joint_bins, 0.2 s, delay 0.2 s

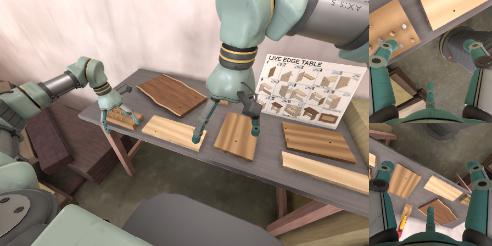R joints 110 7 -79 100 -111 123 144, 380 45 1166, 0 0 -100, 0 100 0, 142, tips 0 -82 147, 71 41 147, -71 41 147. L joints 66 73 -64 89 -118 109 -107, 449 461 957, 0 -25 -97, 6 -97 25, 136, tips 0 76 147, 66 -38 147, -66 -38 147. Torso joints 395. Base. Head 21 45. Camera 101 33 1431, 65 26 -71, 36 -93 0

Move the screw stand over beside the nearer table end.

128 128 128 128 128 128 129 255 128 128 128 128 128 128 128 128 128 138 113 117 105 112 128 113 179 128 126 128 126 129 128 130 129 128 128 128 128 128 128 128
